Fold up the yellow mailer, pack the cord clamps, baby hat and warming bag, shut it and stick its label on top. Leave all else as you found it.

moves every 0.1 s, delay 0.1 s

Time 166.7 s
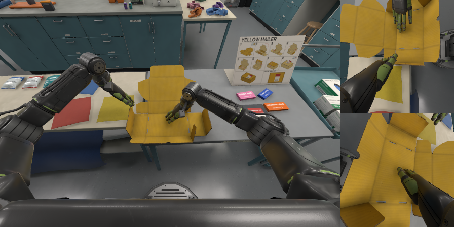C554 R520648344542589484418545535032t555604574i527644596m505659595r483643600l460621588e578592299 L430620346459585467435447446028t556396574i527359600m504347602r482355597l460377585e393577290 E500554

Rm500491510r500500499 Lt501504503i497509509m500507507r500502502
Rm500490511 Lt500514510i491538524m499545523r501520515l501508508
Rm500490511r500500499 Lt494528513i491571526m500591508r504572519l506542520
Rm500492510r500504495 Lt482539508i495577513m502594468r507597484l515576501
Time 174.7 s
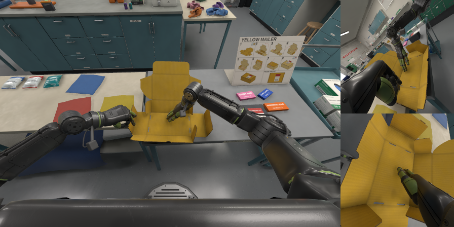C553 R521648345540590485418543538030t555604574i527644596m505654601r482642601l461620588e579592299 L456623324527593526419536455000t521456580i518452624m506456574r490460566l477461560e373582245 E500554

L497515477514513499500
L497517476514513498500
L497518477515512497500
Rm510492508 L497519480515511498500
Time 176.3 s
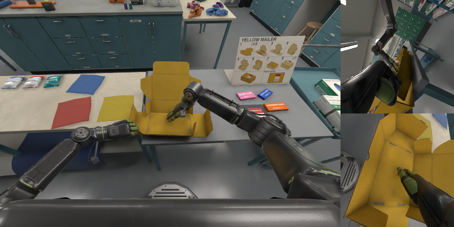C553 R521648345540590485418543538030t555604574i527644596m505654601r482642601l461621588e579592299 L458641328545577545413549503000t521456580i518455623m506456574r490460566l477461560e387602245 E500554

L512496514485509500500i499497501
L513498511483509501500
Rm510490509 L514499510484510501500i499495502
Rm510490510l500499501 L515500510484510501500
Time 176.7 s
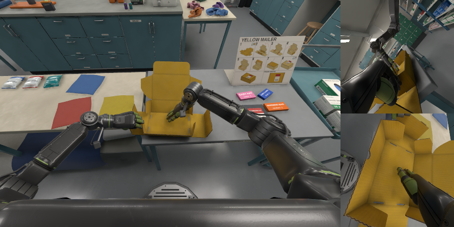C553 R521648345540590485418543538030t555604574i527644596m504654600r482642601l461621588e579592299 L463640333549584522413550503000t522456580i518455624m506456574r490460566l477461560e391602261 E500554

Rm510489511 L517500508485509501500i499495502
Rl499502497 L522503504489507501500
Rm510488512l499504495 L526508498494505500500
Rm509487513 L527511491
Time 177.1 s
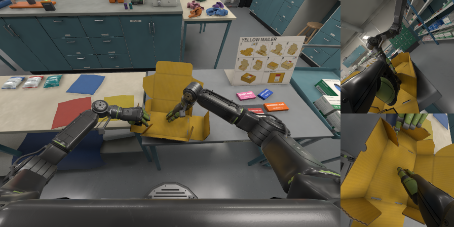C554 R520648345540590485418543537031t555604574i527644596m505655599r482642601l461619590e579592299 L471642334550587500413550503000t521456580i517451625m506456574r490460566l477461560e399604271 E500554

L524513487499501500500
Rm508486514 L519514485
L511511488
Rm508485514 L497497500
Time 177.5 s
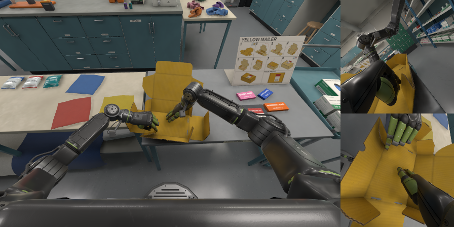C554 R520648345540590485418543537031t555604574i527644596m505655600r482642601l460621588e579592299 L480647329550587498413550504000t521456580i517449625m506456574r490460566l477461560e402607269 E500554

Rm508485515 L484481511500499501500i500502499
Rm507485515r501500500 L475471517500498503500i501504499
Rm507485515 L472469516500498504500i500503499e482479509
Rm507485514 L472471514500497507500i500501500
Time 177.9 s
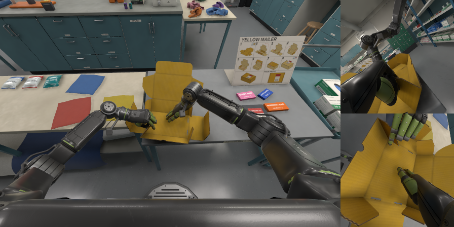C554 R520648345540590485418543537030t555604574i527644596m505654601r483642602l460621588e579592299 L473639334547588499412548502000t521456580i517451625m506456574r490460566l477461560e397601272 E500554

Rm507485514r500500499 L473474512500496509500
Rm507485514 L475478511500495511500
Rm507486513r499501498 L477481511500495513500
Rr499506493l500499501 L479483511499495514500
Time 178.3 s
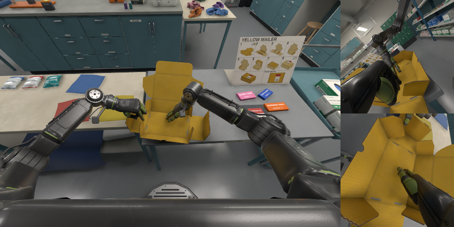C554 R520648345540590485417543537030t555604574i527644596m505654602r484639605l460621588e579592299 L461629339535594501406535496000t521456580i517452625m506456574r490460566l477461560e391592275 E500554

Rl500502497 L479483512499495514500
Rm507485513 L479483511499495514500
L481484510499495513500
Rm507484514 L488489506500497509500
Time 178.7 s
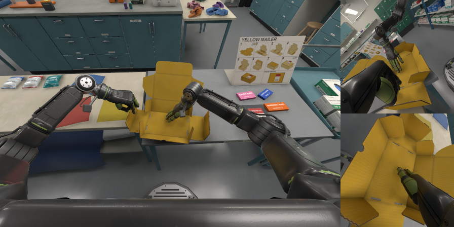C554 R520648345540590485417543537030t555604574i527644596m504654601r483642601l461620588e579592299 L451622344515599502402515488000t521456580i517452625m506456574r490460566l477461560e388585278 E500554

L496495502
Rm507484515 L500499500
Rm507483515
hold
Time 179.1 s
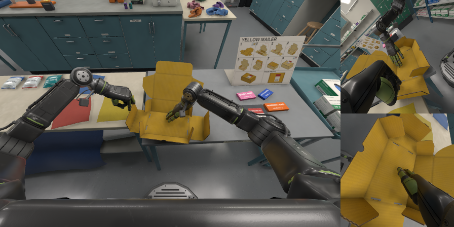C554 R520648345540590485417543537030t555604574i527644596m504654601r483642601l461621588e579592299 L448620346510600502401510487000t521456580i517452625m506456574r490460566l477461560e387584279 E500554

hold
Rm507483516 L502499500
hold
Rm507483516 L502499499
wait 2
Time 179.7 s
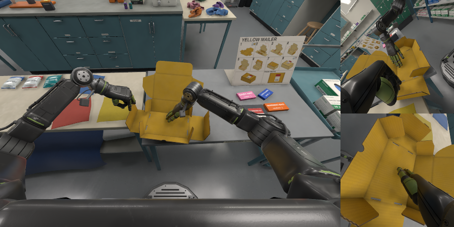C554 R520648345540590485417543537030t555604574i527644596m504654602r483642601l461621588e579592299 L449620346510600502401510487000t521456580i517452625m506456574r490460566l477461560e388584279 E500554

hold
Lt500500502i500497501m500500501
Lt499502518i499483504m499499512r500501504l501501501
Lt497519538i500467504m498491531r499499524l501502514
Rl500499501 Lt495542540i502457501m498462546r498473550l499490538
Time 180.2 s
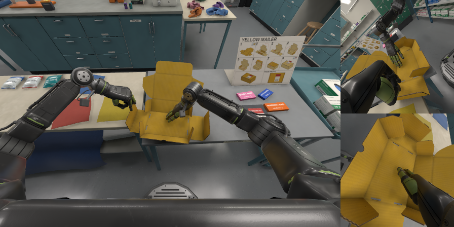C554 R520648345540590485417543537030t555604574i527644596m504654602r483642601l461621588e579592299 L449620346510600502401510487000t520459601i516435628m506456590r490462575l478463564e388584279 E500554

Rr500499500l499502497 Lt496551523i504462497m498441536r498445549l494456545
Li504473495m500449516r498437526l494436525
Lt499518498m501476501l496448502
Rr499505494 Lm500491499r500482498l500477495
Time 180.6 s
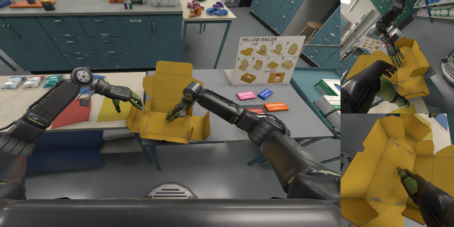C554 R520648345540590485417543537030t555604574i527644596m504654602r483639605l460620588e579592299 L449621346510600502401510487096t515510624i521398626m504397625r487399623l472404606e388584279 E500554

Lm500497500l501494498
Rl500502497 L501500501t500488501i500510500m500512500r500510499l500508504
Rm507482515 L500501502500502501500t500485501m500512500l500509504
L500503503499503503500t500486501i500510500m500512500r500510499l500509504
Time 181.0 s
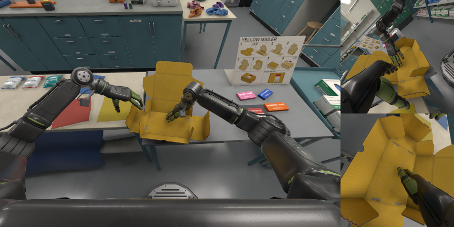C554 R520648345540590485417543537030t555604574i527644596m504653602r482641602l461620588e579592299 L449621346509600502401509488080t515501625i521407626m504405625r487403622l472405607e388584280 E500554

L501503504499504503500t500489500i500509499m500512500r500512500l500509502
Rm508483515 L501503504500504503500t500488500i500511500m500512500r500513500l500516501
Rm508482515 L501502503500503503500t500489500i500511500m500512500r500512500
L500503503500503503500t500490500i500512500m500512500r500512500l500511500
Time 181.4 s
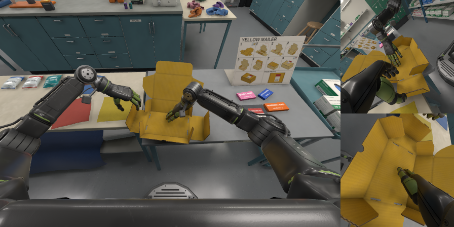C554 R520648345540590485417542537030t555604574i527644596m504653602r482641602l461620588e579592299 L449623348505600500400505493053t515487625i521419626m504419625r487418621l472422609e391583283 E500554

Rm508482516 L500504502t500491500i500512500m500512500r500512500
L501505501500502501500t500491500i500506500m500505500r500510500l500505500
L501507500t500497500i500505500m500505500r500505500
L500507500t500496500r500502500
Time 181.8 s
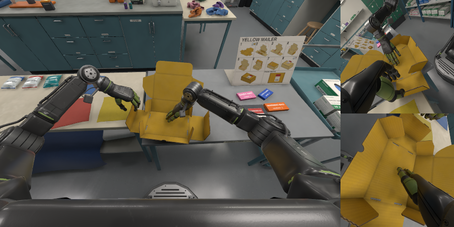C554 R520648345540590485417543537030t555604574i527644596m504653602r482641602l461620588e579592299 L448625349503600500400503496033t515477625i521429626m504429625r487430621l472428609e392584284 E500554

L499508500t500497499i500504499
L500508500t500499500i500501500
L500508499t500499500
L500507499
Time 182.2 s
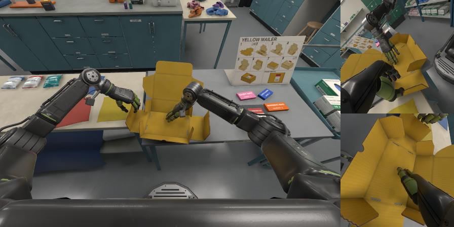C554 R520648345540590485417543537030t555604574i527644596m504653602r482641602l461620588e579592299 L448629349503600500400503496028t515475625i521432625m504432625r487431621l472429609e393585284 E500554

L500507500
L501508500
L501508500
L500507499
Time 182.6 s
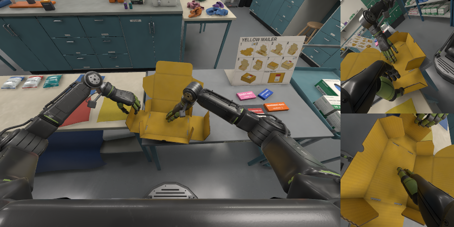C554 R520648345540590485417543537030t555604574i527644596m504653602r482642602l461621588e579592299 L448633349503600500400503496028t515474625i521432626m504432625r487431621l472429609e393587283 E500554

L500507499
L500508499
L500508500
L500508500
